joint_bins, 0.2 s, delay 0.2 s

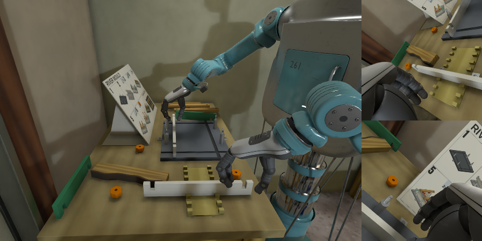R joints 29 51 -44 119 19 -80 67, 455 -275 104, 2 0 -100, 96 -26 2, 24, tips 15 26 125, 22 65 126, 4 66 126. L joints 19 30 -18 120 44 -84 -8, 424 176 137, 0 0 -100, -73 68 0, 43, tips 15 -18 124, 21 -76 126, 4 -76 125. Torso joints 383. Base. Camera 656 446 431, -28 -87 -41, -95 30 2

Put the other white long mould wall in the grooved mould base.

131 128 130 130 131 124 127 152 128 129 128 128 128 128 128 128 128 147 115 115 95 149 126 81 77 128 128 128 128 129 128 128 130 128 128 128 128 128
